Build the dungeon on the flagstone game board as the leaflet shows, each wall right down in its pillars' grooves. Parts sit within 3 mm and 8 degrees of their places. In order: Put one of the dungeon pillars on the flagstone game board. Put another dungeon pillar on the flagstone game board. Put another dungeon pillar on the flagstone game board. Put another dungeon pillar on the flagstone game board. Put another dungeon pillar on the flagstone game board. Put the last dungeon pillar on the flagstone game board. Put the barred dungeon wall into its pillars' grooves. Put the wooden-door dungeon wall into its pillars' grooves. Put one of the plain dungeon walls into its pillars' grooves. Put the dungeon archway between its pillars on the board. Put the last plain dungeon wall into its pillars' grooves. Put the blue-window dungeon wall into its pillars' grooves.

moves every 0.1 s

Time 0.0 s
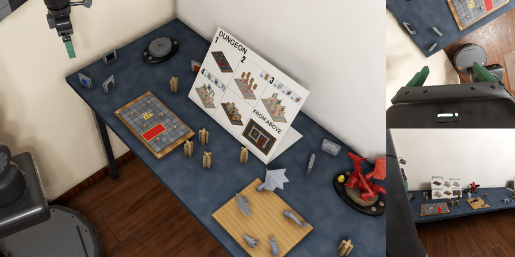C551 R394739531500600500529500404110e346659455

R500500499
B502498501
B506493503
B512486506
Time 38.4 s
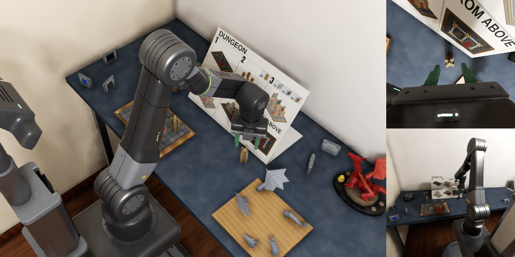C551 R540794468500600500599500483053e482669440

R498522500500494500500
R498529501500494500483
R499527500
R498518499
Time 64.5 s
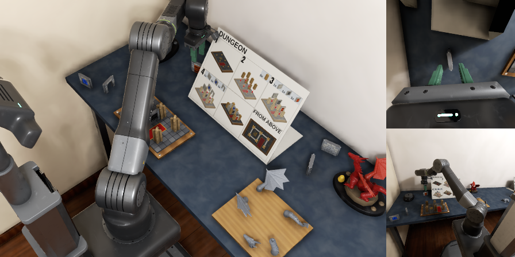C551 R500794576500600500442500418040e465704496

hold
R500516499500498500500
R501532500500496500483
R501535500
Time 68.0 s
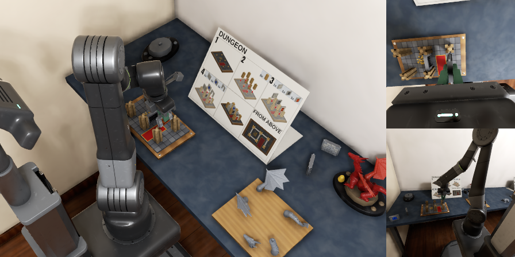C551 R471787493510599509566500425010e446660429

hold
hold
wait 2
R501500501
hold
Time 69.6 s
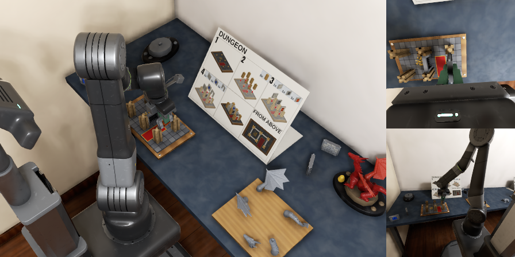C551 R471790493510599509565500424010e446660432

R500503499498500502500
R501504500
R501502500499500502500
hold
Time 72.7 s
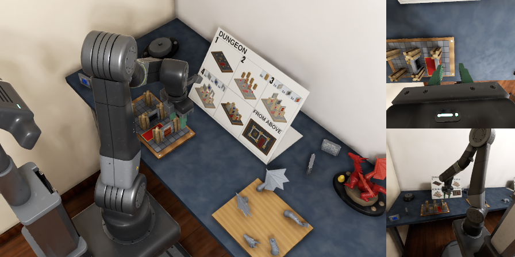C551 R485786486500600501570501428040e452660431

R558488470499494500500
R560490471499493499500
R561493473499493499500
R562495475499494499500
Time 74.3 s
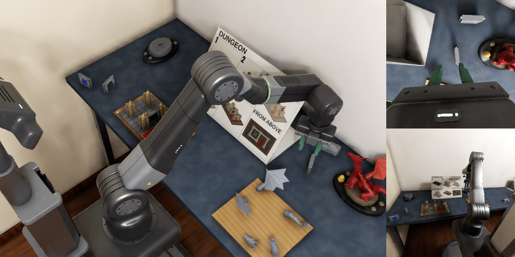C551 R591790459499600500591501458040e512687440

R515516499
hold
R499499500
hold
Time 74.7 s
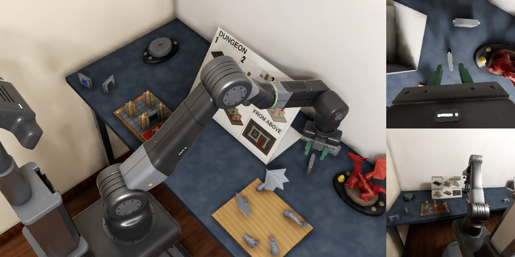C551 R595794459500600500592500460040e516690441

R499500500
hold
R498499500
hold
R498499501
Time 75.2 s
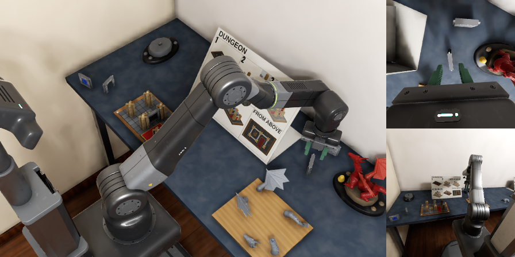C551 R595794459500600500592500460040e515690441

hold
hold
hold
R499516499500498500500
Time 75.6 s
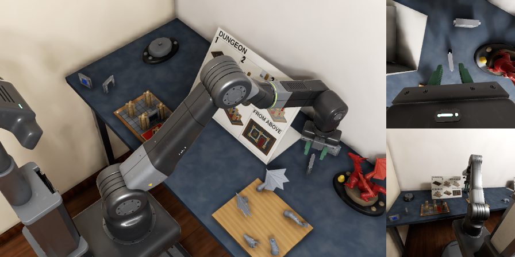C551 R594795459500600500592500461040e515690441

R499532499500497500483
R499535499
R499526500
R498514500
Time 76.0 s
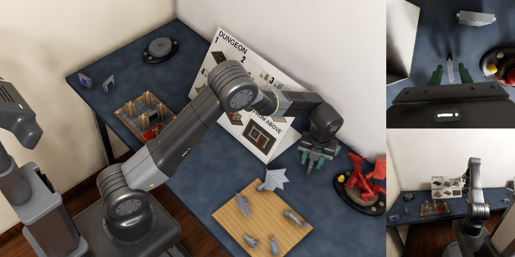C551 R594809459500600500593500463032e520696443

hold
R499499500
R499499500500499500477
hold
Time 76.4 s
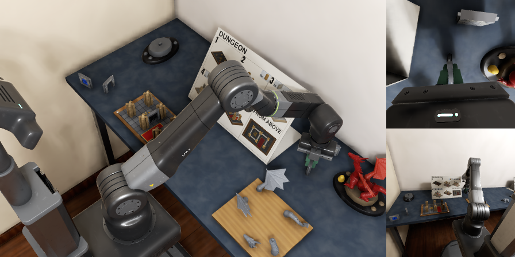C551 R594809459500600500593500463010e520696443

hold
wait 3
R499478500501501499500
R497456500501502499500
R488442502501503500500
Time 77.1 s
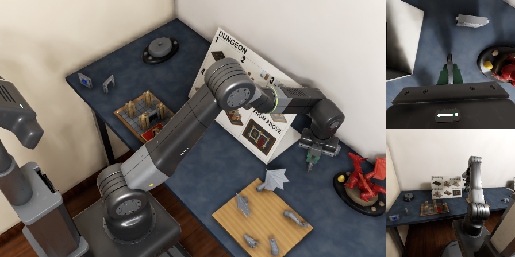C551 R594800459501600501593500462010e517691442

R477442505501504500500
R462449508501505500500
R449460511501505500500
R441471514501505500500
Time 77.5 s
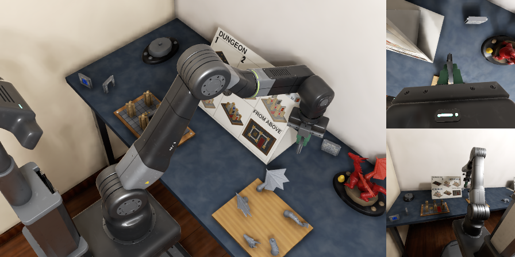C551 R579779462501600502590500456010e499677438

R437478516501505500500
R436482517501505500500
R436485518501505499500
R435487519501505500500
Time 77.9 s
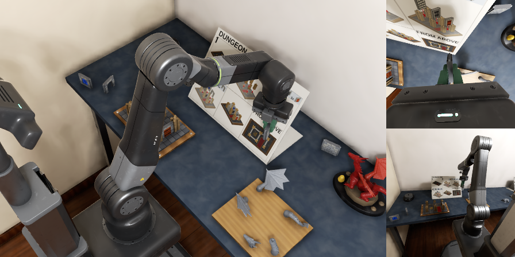C551 R552770469503600504586499449010e477665433

R435489521502505500500
R436492523502505500500
R437495524501505500500
R437498526501505500500
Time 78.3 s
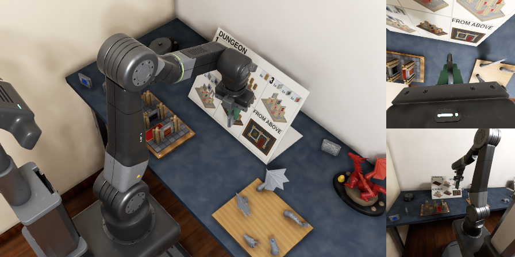C551 R524767479505600505582499442010e459660427

R437500527502505500500
R438502528502505500500
R439504530502505500500
R440507532502504500500
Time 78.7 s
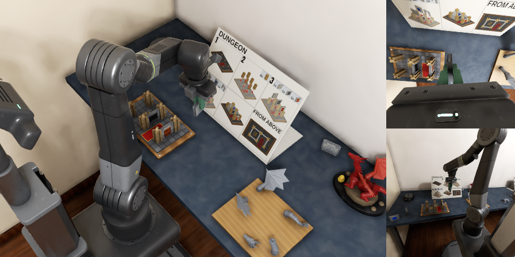C551 R498767491507600507577499436010e450659422

R441510532501504500500
R442513533501505500500
R443515535502505500500
R444517536502505500500
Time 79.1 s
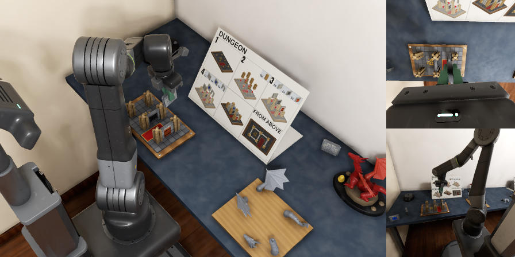C551 R473772505509599507572499431010e446659429

R446520536502505500500
R450522535502505500500
R455522531501504500500
R466523524501503500500
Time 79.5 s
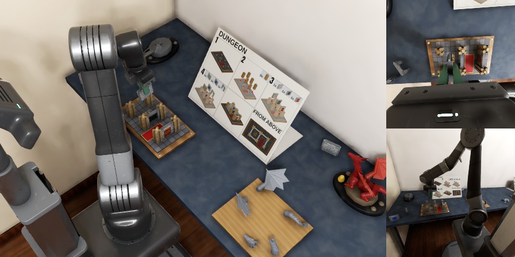C551 R451781519510599508567499426010e440663444

R478522516501503500500
R489513508
R497504502
hold
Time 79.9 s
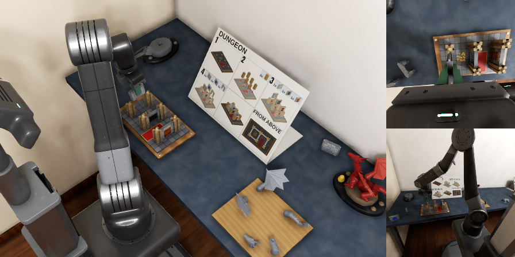C551 R445787523511599509565500424010e436666450

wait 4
R501500499
hold
hold
R501499499
hold
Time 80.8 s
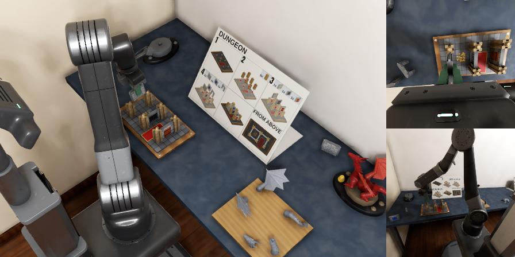C551 R445787523511599509565500424010e437666451

R501500499
R500502499
R500504499
R501505499
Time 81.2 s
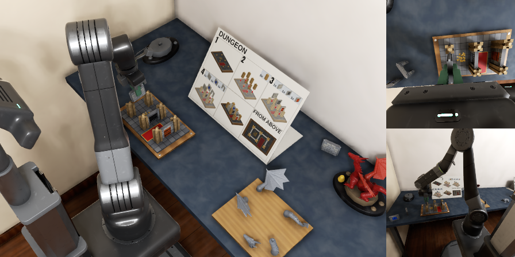C551 R445789523511599509565500424010e436667451

R501504498
R499503498
R498503498
R500504499499500502500
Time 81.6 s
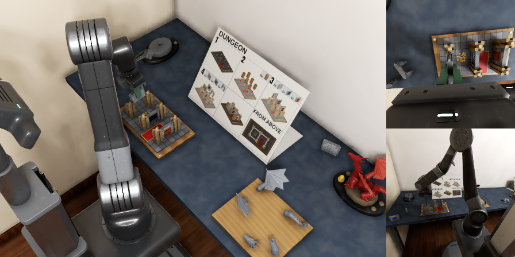C551 R445791523510599508565500424010e436667452

R501503499498500503500
hold
hold
hold
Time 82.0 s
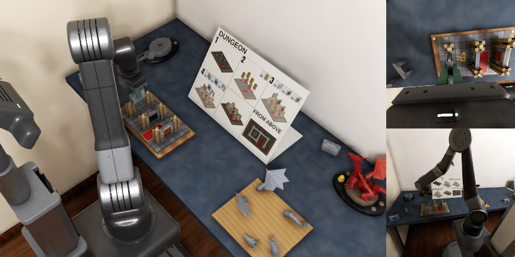C551 R445791523508599507565500424010e436667454

R502505501496500505500
R503511502493500508500
R502517501495500506500
R501521499
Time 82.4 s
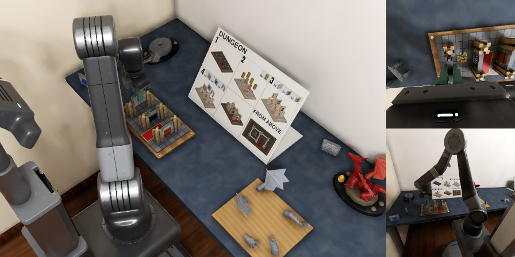C551 R445797524500600500565500424010e438670460

R500521499
R500519499500500500500
R500514499
R501509499
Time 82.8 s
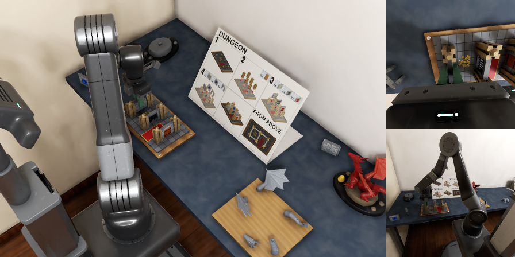C551 R445805524500600500565500424010e437674466

R501504498
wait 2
R500501499500500500530
R500500499
hold
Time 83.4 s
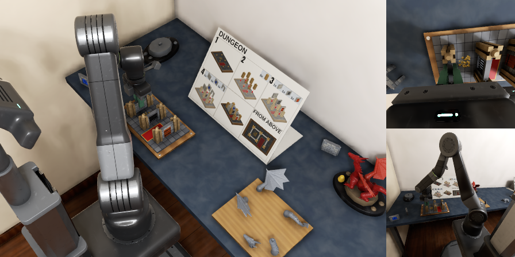C551 R445805524500600500565500424010e437674466

hold
hold
hold
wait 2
R500479499500499500500
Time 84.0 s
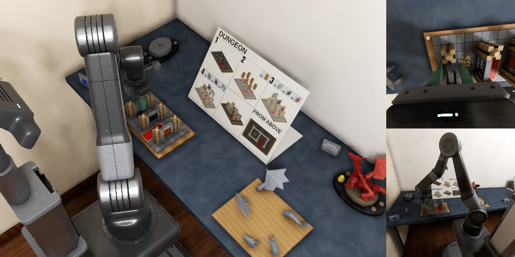C551 R445805523500600500565500424040e437674466

R497461502500498500500
R484459514500494500500
R469468528500491500500
R458482538500489500500
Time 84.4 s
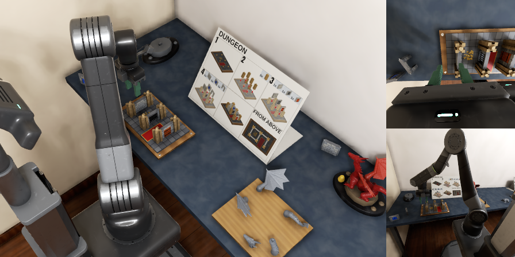C551 R438790530500600500571500430040e435671460

R454493541500488500500
R454501541500488500500
R457505538501489500500
R467513530501491500500
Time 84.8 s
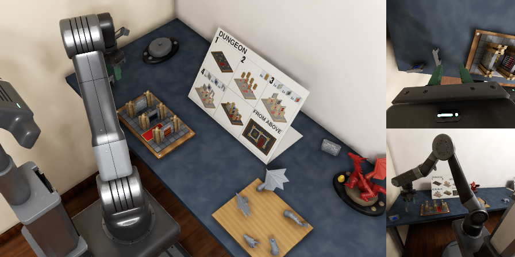C551 R419789548501600500582499443040e426679471

R477518521500493501500
R489513511500496501500
R497504503
hold
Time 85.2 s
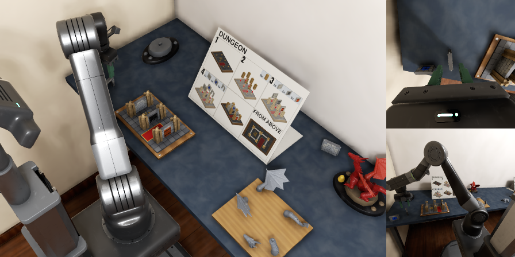C551 R412794554500600500586500449040e422684477

R500499498501500500500
hold
hold
R501516500
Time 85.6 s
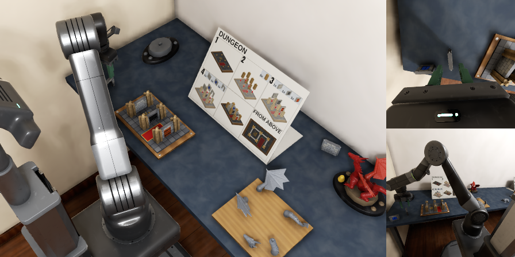C551 R412794553500600500586500449040e422684476

R500533500500499500483
R500535499
R500526499
R501514499
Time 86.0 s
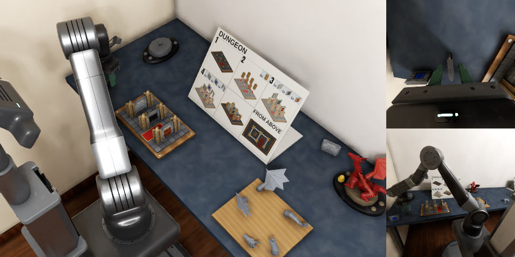C551 R412808554500600500586500449028e420690482

hold
hold
R500499499500500500477
R500499499
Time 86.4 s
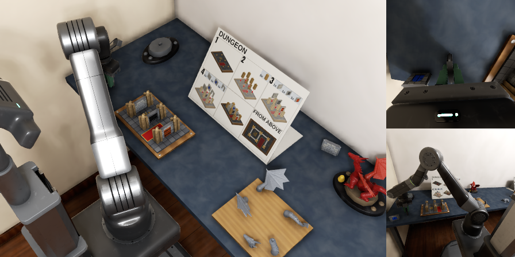C551 R412809554500600500586500449011e420690483

hold
hold
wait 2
R501478499500498500500
R502457498501494500500
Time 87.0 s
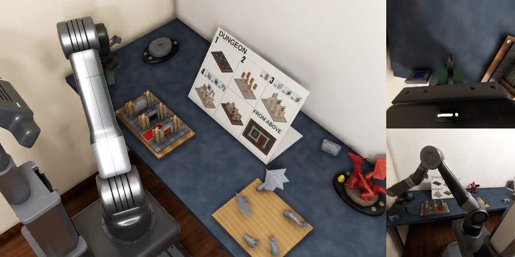C551 R412803554500600500587500452011e420689481

R509446492502486500500
R519449485502479499500
R532462475502476499500
R543478467502476499500
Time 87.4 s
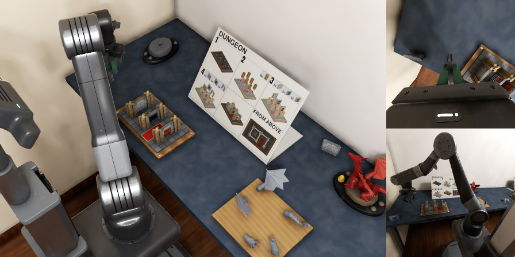C551 R423784545500600504598501481011e427676467

R548491463503476499500
R549497462503476499500
R548499462502475500500
R548500462502475500500
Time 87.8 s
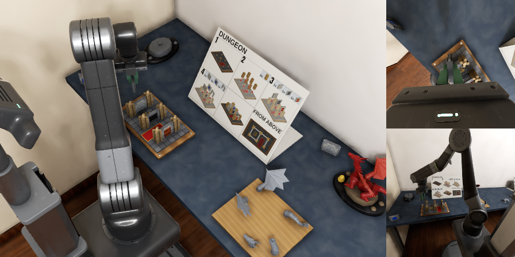C551 R444783530498600508598501518011e438668454

R549500462502476500500
R548500462502476500500
R546501463502476501500
R543503465502478501500
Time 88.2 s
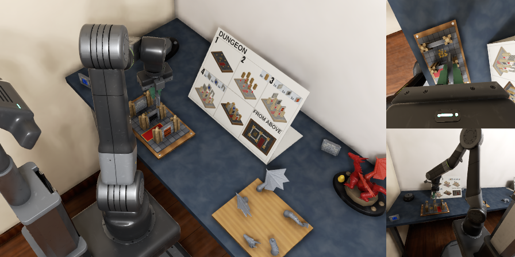C551 R464784514493599510586501551011e447663443

R534507472502482500500
R523511481501486500500
R512509491500492500500
R504503497
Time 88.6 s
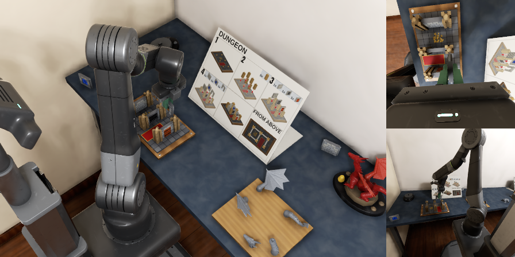C551 R473787507491599510576501565011e451663442

hold
hold
hold
R500502500501500500500
R499504500
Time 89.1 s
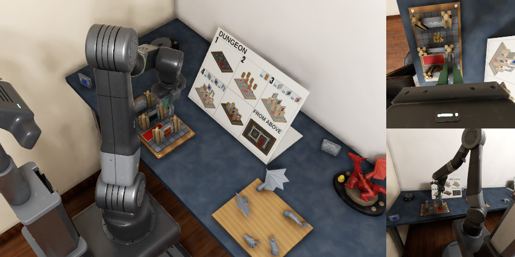C551 R473787507491599511576500565011e451663442

R499505499
R500504499
R501504498
R502503498
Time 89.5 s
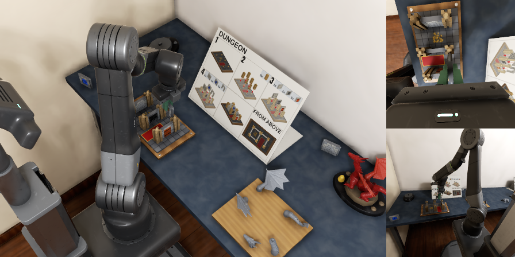C551 R473790507491599511576500565011e451663443

R501503498499500499500
R500503499498500498500
R499502500498500498500
R500501500
